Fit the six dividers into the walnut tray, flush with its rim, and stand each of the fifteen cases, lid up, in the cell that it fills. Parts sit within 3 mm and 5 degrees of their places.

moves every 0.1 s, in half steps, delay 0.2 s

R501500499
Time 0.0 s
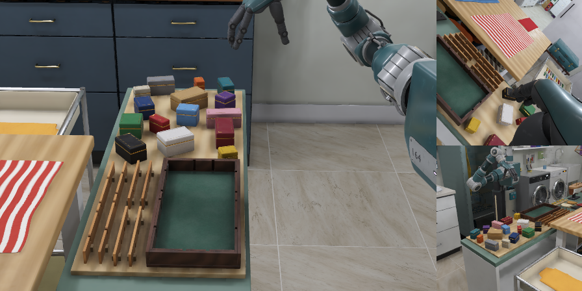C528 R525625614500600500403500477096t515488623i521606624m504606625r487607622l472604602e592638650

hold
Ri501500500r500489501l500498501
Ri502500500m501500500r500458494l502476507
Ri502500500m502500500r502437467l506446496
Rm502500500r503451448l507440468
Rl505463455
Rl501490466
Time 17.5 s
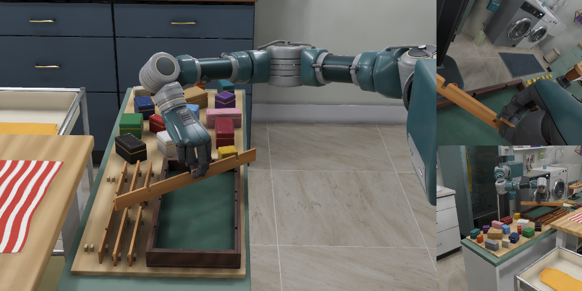C528 R489678563506600492564491424000t515539624i524554626m506554626r490541557l479538554e541642619

R490502504503422500500e451416432
R490506504503428500500
R492514506503444500500
R496524501503460500500
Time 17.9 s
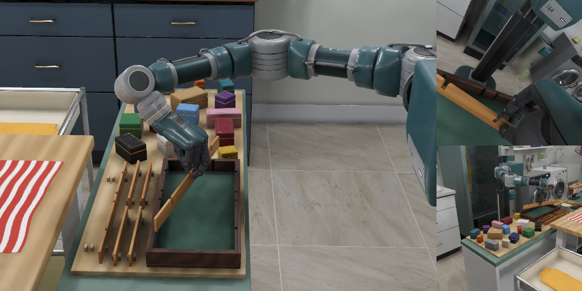C528 R487679564509600497595490472000t515539624i524554626m506554626r490541557l479538554e530630605

R499524499500478500500
R501520499
R503512500
R503504497
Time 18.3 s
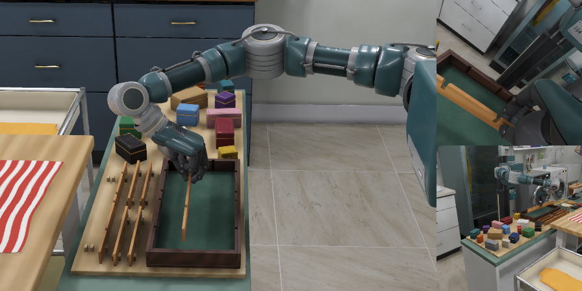C528 R486684565510600499599490496000t515539624i524553626m506554626r490541557l479538554e527625597

hold
hold
hold
Re497476494
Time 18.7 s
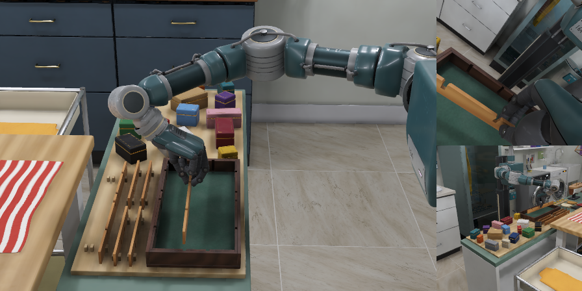C528 R486685565510600500599490496000t515539624i524553626m506554626r490541557l479538554e527627597

Re497476494
Re497478494
R503502497
R501510496497500500500
R501514496
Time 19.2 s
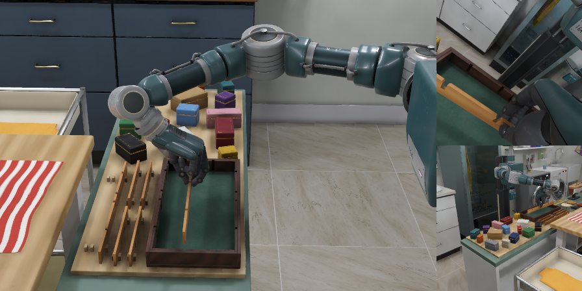C528 R486685565510600499599490496000t515539624i524553626m506554626r490541557l479538554e526626597

R501510496
R503504497
hold
hold
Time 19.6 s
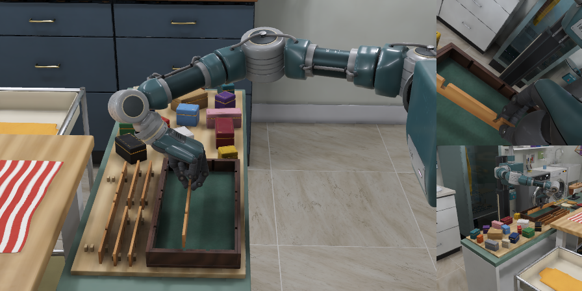C528 R486687564510600498599490496000t515539624i524553626m506554626r490541557l479538554e526627597

hold
hold
R501500499
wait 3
R504500499
R503502497499498499500
R501504499
